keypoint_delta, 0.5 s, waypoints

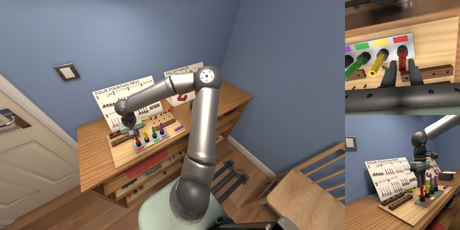R -214 563 380, 0 100 0, -89 0 -46, 22. Base. Camera 689, 0 71 70, 100 0 0

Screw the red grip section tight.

R500500500486501499513501501 B500501500
